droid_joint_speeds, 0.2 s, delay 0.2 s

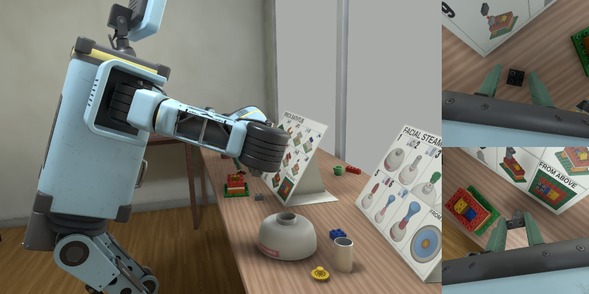R joints 88 47 -80 126 -130 74 50, 465 -132 120, 41 23 -88, 49 -87 0, 30. L joints 85 37 -75 83 -101 65 -26, 575 167 41, 14 -35 -93, -92 -39 0, 47. Torso joints 442. Base. Camera -101 -1084 478, 41 88 -24, 90 -43 -7

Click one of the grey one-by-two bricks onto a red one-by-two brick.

[0.13, -0.22, -0.17, -0.09, 0.21, -0.23, -0.57, 1.00, 0.02, 0.01, 0.01, 0.02, 0.00, 0.01, 0.01, 0.57, -0.006, 0.000, 0.000, 0.00]
